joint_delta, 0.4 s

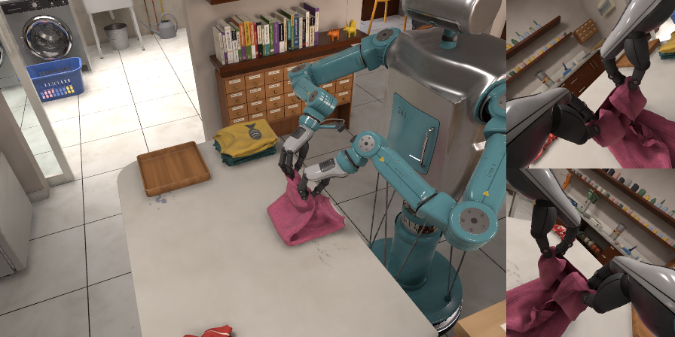R joints 68 34 -72 121 29 -77 67, 495 -54 163, 16 14 -98, 95 26 19, 0, tips 16 42 123, 21 57 126, 4 54 124. L joints 61 33 -64 122 27 -80 61, 495 59 163, 16 -14 -98, -95 25 -19, 0, tips 16 -42 123, 21 -56 125, 4 -57 125. Torso joints 303. Base. Camera 885 791 899, -24 -76 -61, -93 35 -7

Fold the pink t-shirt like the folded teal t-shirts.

R500500500504500497501500t500510496i499490496m500498499 L500501500504500498501500t501490496i500509496m500504498 B494500501
